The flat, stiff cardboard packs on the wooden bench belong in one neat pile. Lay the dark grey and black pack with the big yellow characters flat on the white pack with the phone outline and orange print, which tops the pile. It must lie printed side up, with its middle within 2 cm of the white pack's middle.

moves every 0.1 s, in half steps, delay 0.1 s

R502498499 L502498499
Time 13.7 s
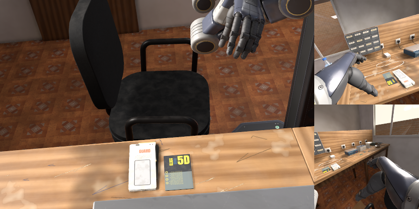C542 R474643548513567427414472459096t515488623i521606624m504606625r487607622l472604602e532682603 L533631440458581460492541591096t515512623i521394624m504394625r487393622l472396602e526666509

Lm500502500
Li498500500m500519499r500511501l500502501
L502500501i496500500m500544485r500542494l502524507
Li495500500m502554462r502563467l506554496
Lm502539457r503549448l507560468
Li498500500m502516470l505537455
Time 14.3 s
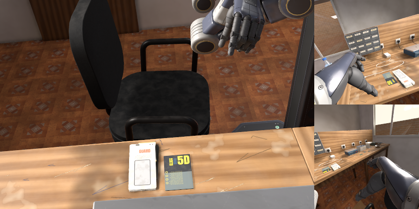C542 R474643548513567427413472459096t515488623i521606624m504606625r487607622l472604602e532682603 L533631440458581460492541591075t515512623i517395624m505448598r489451601l476440605e526667510

Ll501510466
Lm500501494
Lt500499500i500501500m500500496r500499495l500499494
L499500496499502498500t500491501i500509501
L493502490496506493500t500486501i500512501e504500507
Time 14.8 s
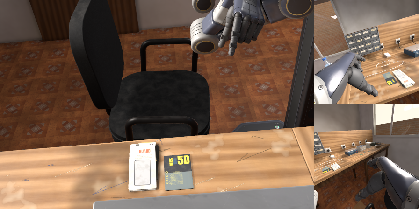C542 R474643548513567427413472459096t515488623i521606624m504606625r487607622l472604602e532682603 L533631440458582460492541591070t515511623i515396624m506456575r490460568l478462561e526667510

L487506483494512487500t500495501i500505501r500500499e504500513
L480510479493518483500t500492501i500509501m500500498r500500498l500499499e502504508
R502500501 L474516474490520480500t500498500i500502500m500500499r500501500l500499500
L474522472488522478500t500494500i500506500r500500499l500500499
L472526473487524477500t500499500i500501500m500500501r500500501l501500500
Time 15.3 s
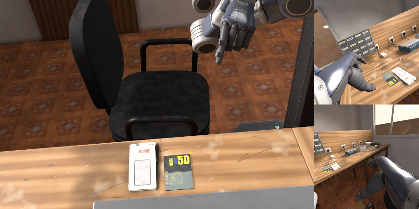C542 R474643548513567427413472459096t515488623i521606624m504606625r487607622l472604602e532682603 L527634434465585460512546588050t515498625i515409626m506456573r490460565l478461559e526667510

L472528473489526476500t500498500i500503500
L474530474489526474500t500494500i500507500m500500499r500500499l500500499
L475534476489524474500t500499500i500501500m500501500r499500500l500500501
L475536478489524476500i500497500m500500501r500500501l500500501
L475534478487524477500m500500501r500500501
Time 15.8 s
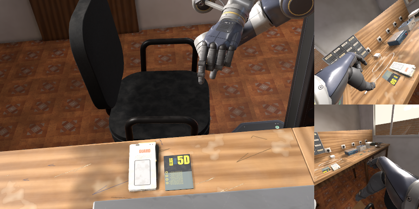C542 R474643548513567427413472459096t515488623i521606624m504606625r487607622l472604602e532682603 L519643427477588458544548576044t515494625i515414626m506457574r490460565l479461559e530675504

L477534477487524477500
L478536479489526476500
L478538479489526476500e526530474
L478538479487524477500
L478538479487524477500
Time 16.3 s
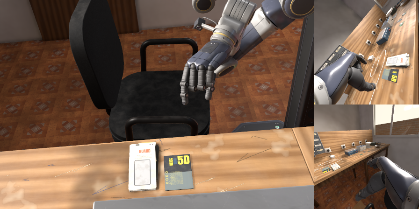C542 R474643548513567427413472459096t515488623i521606624m504606625r487607622l472604602e532682603 L512654420487587452571541557047t515496625i515411626m506456574r490460566l479461560e537683498

L478538481489526476500
L480540481489526474500
L480540481489524474500
L480538481489524476500
L482538480489526476500
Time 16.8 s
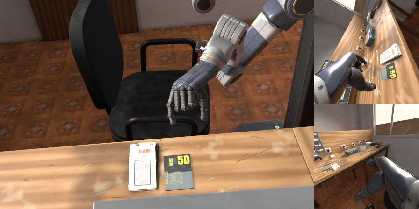C542 R474643548513567427413472459096t515488623i521606624m504606625r487607622l472604602e532682603 L506665414496584445590526534047t515496625i515411626m506456574r490460566l479461560e542688493

L482540480487526477500
L481540478487524477500
L486536479490522478500
L489530482491520482500
L492522488494516485500
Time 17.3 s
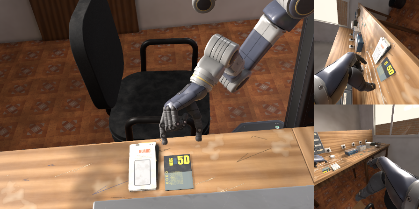C542 R474643548513567427413472459096t515488623i521606624m504606625r487607622l472604602e532682603 L501676408501578437599507510047t515496625i515411626m506456574r490460566l479461560e546691488

L495514491495510489500
L498506494496506495500
L502502499
hold
L502498501
hold
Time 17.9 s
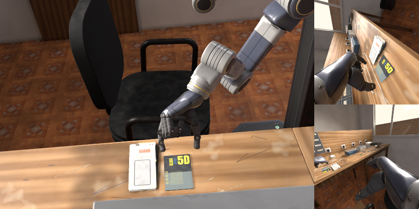C542 R474643548513567427413472459096t515488623i521606624m504606625r487607622l472604602e532682603 L500679406502575434600500503047t515496625i515411626m506456574r490460566l479461560e547691486

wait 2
L502496501
L505496503
hold
L502498501
hold
L501504502
L501522504498500501500
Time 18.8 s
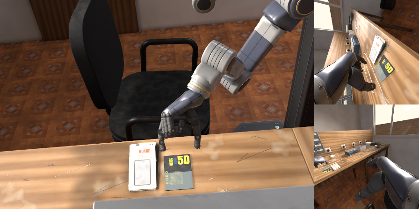C542 R474643548513567427413472459096t515488623i521606624m504606625r487607622l472604602e532682603 L500678406502576434600500503047t515496625i515411626m506456574r490460566l479461560e547691486

L500540506496502501500
L500550506496502499500
L500554506494502500500
L499548504
L501538504496502501500
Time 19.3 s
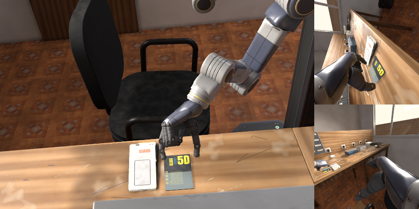C542 R474643548513567427413472459096t515488623i521606624m504606625r487607622l472604602e532682603 L500689407502573432600500502047t515496625i515411626m506456574r490460566l479461560e556697490

L502524501
L502514501
L502506501
hold
Lt500501500
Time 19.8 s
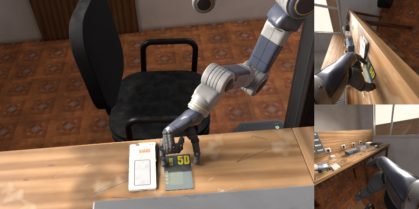C542 R474643548513567427413472459096t515488623i521606624m504606625r487607622l472604602e532682603 L499696407501572431600500501047t515496625i515411626m506456574r490460566l479461560e562699492

L502500499
hold
L500502500t501501499
L498506501
Lt501500500i500501500
Lt501493501i501505500m500500498r500500499l500500499
L500504500t501491501i501507500m500500497r500500497l500500497
Lt502493500i501504500m500500497
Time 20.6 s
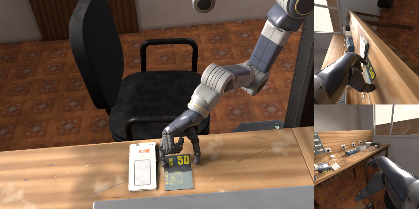C542 R474643548513567427413472459096t515488623i521606624m504606625r487607622l472604602e532682603 L499696407500572430600500501048t514497624i514412625m506456574r490460566l479461560e562699492

Lt502497500m500500498r500500498l501500498
L498504501t502501500i501500500l501500500
L496506499t502505500i501496500m500500502r500500502l500500502
L496506499t502506500i501494500m500500503
Lt502505500i501493500m500500503r500500502l500500502
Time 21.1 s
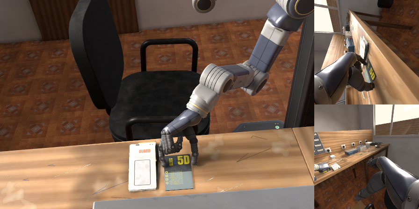C542 R474643548513567427413472459096t515488623i521606624m504606625r487607622l472604602e532682603 L498696407500572430600501501043t513493624i514414625m506456571r490460564l479461558e561699492

Lt503505500i501495500
Li502496500r500500501
Lt503496500i501505500
Lt502489500i501512500
Lt502488500i501513500
Lt502488500i501513500
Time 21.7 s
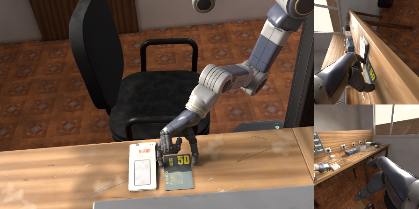C542 R474643548513567427413472459096t515488623i521606624m504606625r487607622l472604602e532682603 L498696407500572430600500501046t512495624i514412625m506456574r490460566l479461559e561699492

Lt503500500i502502500
Lt503496500i502506500m500500499r500500499
Lt503492500i502510500m500500497r500500497l500500497
Lt503489499i502513499l501500497
Lt503489499i502512499m500500497r500500497
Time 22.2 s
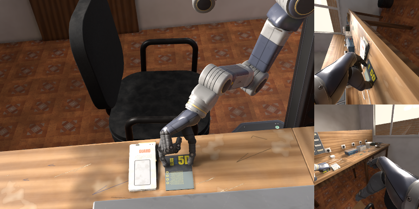C542 R474643548513567427413472459096t515488623i521606624m504606625r487607622l472604602e532682603 L498696407500572430600501501033t513486624i514421625m506456572r490460564l479461558e561699492

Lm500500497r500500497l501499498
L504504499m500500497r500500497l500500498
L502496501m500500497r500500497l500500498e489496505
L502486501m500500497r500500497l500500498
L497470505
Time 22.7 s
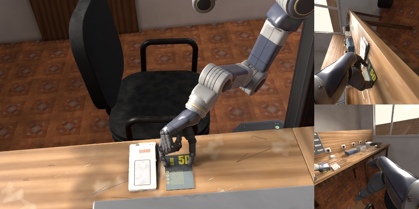C542 R474643548513567427413472459096t515488623i521606624m504606625r487607622l472604602e532682603 L498696407500572431600500501033t514486624i515421625m506456567r490460560l479460554e560699492

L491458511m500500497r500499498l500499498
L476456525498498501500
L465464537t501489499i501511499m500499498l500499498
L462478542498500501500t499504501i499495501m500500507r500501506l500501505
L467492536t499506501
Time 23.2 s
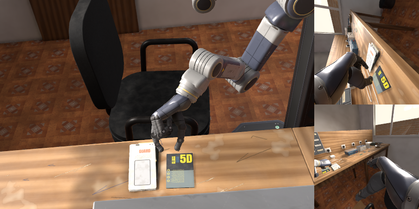C542 R474643548513567427413472459096t515488623i521606624m504606625r487607622l472604602e532682603 L491686413501571430600500502014t516474623i516434624m506456564r491459558l478459552e554696493

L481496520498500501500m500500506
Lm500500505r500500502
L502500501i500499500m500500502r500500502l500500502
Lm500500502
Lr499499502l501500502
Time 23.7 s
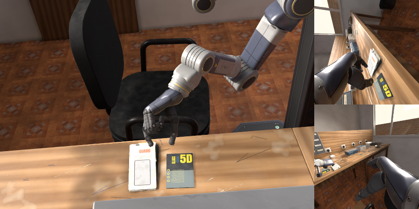C542 R474643548513567427413472459096t515488623i521606624m504606625r487607622l472604602e532682603 L488686417501571429600500502025t515481624i515426625m506457573r491461565l478461558e553695495

Lt500503500i500497500
L508500498t500511500i500489500
L516500491500502500500t500515500i500486500
L522502488i500489500
L521504486500502500500
L521504486500502500500
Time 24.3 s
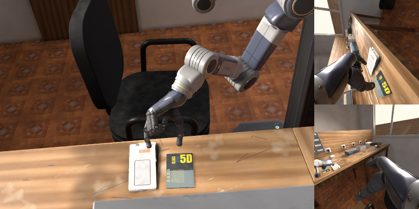C542 R474643548513567427413472459096t515488623i521606624m504606625r487607622l472604602e532682603 L490686415500571429600500501045t515494624i515412625m506457574r490460566l479460560e554696494

L522504488502502499500
L522506488502502499500
L522508488500502500500
L520510488
L518514489501502502500
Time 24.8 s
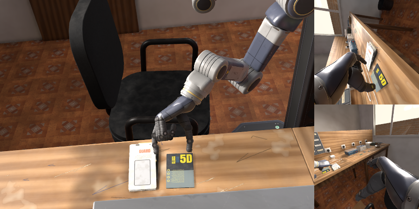C542 R474643548513567427413472459096t515488623i521606624m504606625r487607622l472604602e532682603 L495688411499571430600500499048t515497624i515410625m506457574r490460566l479460560e557697492

L516516491500504500500
L515518494
L511520495502502499500
L507522496
L506520498501502502500
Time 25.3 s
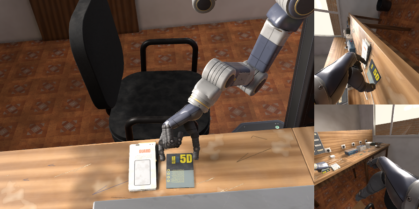C542 R474643548513567427413472459096t515488623i521606624m504606625r487607622l472604602e532682603 L499693409498572430600500496048t515497624i515410625m506457574r490460566l479460560e561699492

L504516499
L502508501500502500500
hold
hold
Lt502496500i501503500
Lt502488500i501511500
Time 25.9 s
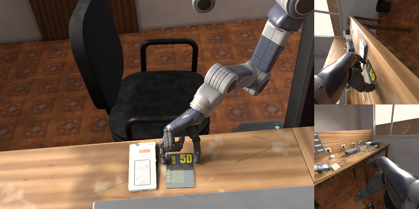C542 R474643548513567427413472459096t515488623i521606624m504606625r487607622l472604602e532682603 L499696409496572430600501495048t513497624i514410625m506457574r490460566l479460560e563700492

Lt502487500i501513500
Lt502488500i501513500
Lt503498500i502503500
Lt503494500i502507500m500500498r500500498l500500498
Lt503490499i502510499m500500497r500500497
Lt503489499i502512499m500500497l500500497
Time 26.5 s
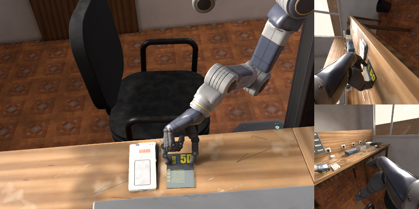C542 R474643548513567427413472459096t515488623i521606624m504606625r487607622l472604602e532682603 L499696409496572430600501495033t513486624i514420625m506456574r490460566l479460559e563700492

Lm500500497r500500497
Lm500500497r500500497l501499498
Lm500500497r500500497l501499498
Lm500500497r500500497l501499498
hold
Lm500500497r500499497l500500498
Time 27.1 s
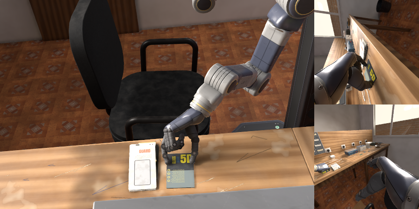C542 R474643548513567427413472459096t515488623i521606624m504606625r487607622l472604602e532682603 L499696409496572430600501495032t513485624i514420625m506456567r490460560l479459554e563700492

L502500499
L502494499m500500497r500499498l500500498
L502484499
L501472502m500499498r500499499l500499498
L490458509500498500500
L478450517498494501500
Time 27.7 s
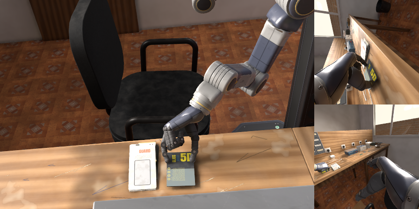C542 R474643548513567427413472459096t515488623i521606624m504606625r487607622l472604602e532682603 L499693408496572431600500495033t515486624i515420625m506456563r490459557l478459551e561699491

L459460526498492501500r499499499
L445478534498492501500
L447492533498494501500
L460502528498496501500
L480504516498496501500
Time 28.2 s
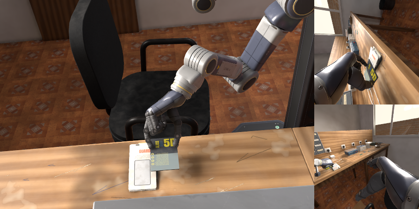C542 R474643548513567427413472459096t515488623i521606624m504606625r487607622l472604602e532682603 L488685415501571430600500501033t515486624i515420625m506455562r489458556l478458551e553695493

L495500505
hold
L502498501500502500500
hold
hold
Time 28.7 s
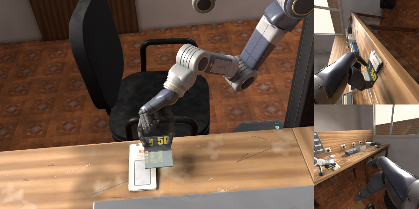C542 R474643548513567427413472459096t515488623i521606624m504606625r487607622l472604602e532682603 L485686417502571429600500502033t515486624i515420625m506455562r489458556l478458551e552695494

L488504493504498499500e482490503
L473508485506498500500e468482498
L464510483509500502500
L462514482509500502500
L471518485506498500500
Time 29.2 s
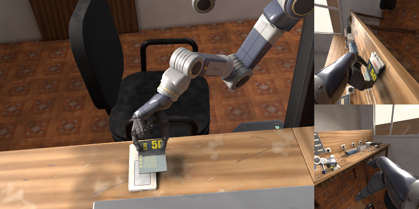C542 R474643548513567427413472459096t515488623i521606624m504606625r487607622l472604602e532682603 L480688415502574432600500503033t515486624i515420625m506455562r489458556l478458551e547692493

L483520490506498500500
L493516496
L500512500502500501500
L502506501
hold
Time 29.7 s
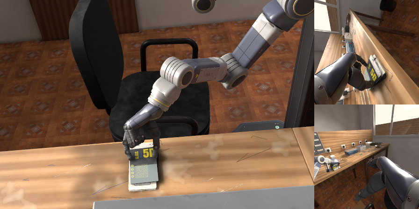C542 R474643548513567427413472459096t515488623i521606624m504606625r487607622l472604602e532682603 L475693412503577436600500504033t515486624i515420625m506455562r489458556l478458551e544690491

hold
hold
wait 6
Lt501491499i501509499m500500501r500500501l500500501
L502496499t500498500i500502500m500501505r500500503
L502490501t500507500i500493500m500501509r501502508l501503505
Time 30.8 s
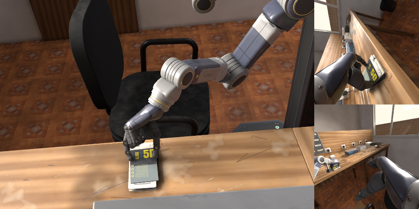C542 R474643548513567427413472459096t515488623i521606624m504606625r487607622l472604602e532682603 L475693412502577437600500504033t515486624i515420625m506455563r490458557l478458551e545690491

L503482503t500510500i500490500m500499508r500501506l501503507
L505464511t500510500i500490500m500500506r500501503
L510444520496500499500m500500504r500500502l500500503
L519428538489500499500t500502500i500499500r500500502l500500502
L530422554485500500500r500500502
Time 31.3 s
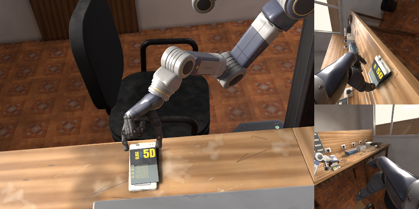C542 R474643548513567427413472459096t515488623i521606624m504606625r487607622l472604602e532682603 L476684415503576435600500504048t515496624i515410625m506456574r490459564l478461558e543688492

L535426565483500499500r500500502
L535434567483500499500
L531448558485500500500
L523464544489498499500e504500522
L513482523e499496517
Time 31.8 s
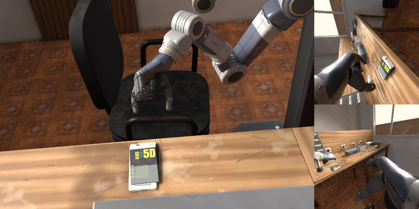C542 R474643548513567427413472459096t515488623i521606624m504606625r487607622l472604602e532682603 L484666431502565424600500504048t515497624i515410625m506456574r490459566l478461559e545690497

hold
hold
hold
hold
hold
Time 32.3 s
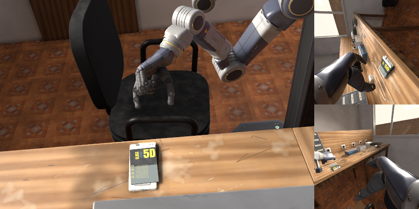C542 R474643548513567427413472459096t515488623i521606624m504606625r487607622l472604602e532682603 L485665433504564424600500504048t515497624i515410625m506456574r490459566l478461559e545690500

hold
hold
hold
hold
hold
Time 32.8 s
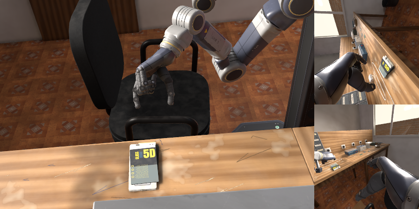C542 R474643548513567427413472459096t515488623i521606624m504606625r487607622l472604602e532682603 L485665433504564424600500504048t515497624i515410625m506456574r490459566l478461559e545690500

done
